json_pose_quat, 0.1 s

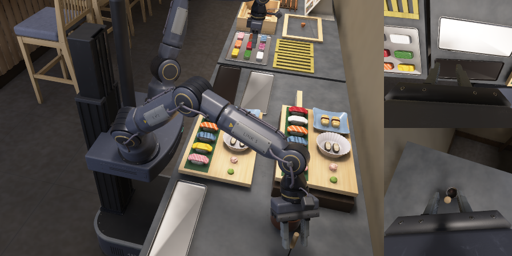R 633 -490 959, 20 -46 -87, -92 -40 0, 40. L 412 460 1032, 0 0 -100, -1 -100 0, 37. Base. Camera 477 -1025 1753, -17 74 -65, 97 25 2
{"right": {"position": [0.633, -0.490, 0.959], "rotation": [0.142, 0.808, -0.528, 0.217], "gripper": 0.040}, "left": {"position": [0.412, 0.460, 1.032], "rotation": [0.000, -1.000, 0.003, -0.001], "gripper": 0.037}, "base": [0.000, 0.000, 0.000]}

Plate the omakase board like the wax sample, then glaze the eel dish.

{"right": {"position": [0.629, -0.481, 0.977]}, "left": {"position": [0.413, 0.459, 1.032]}}
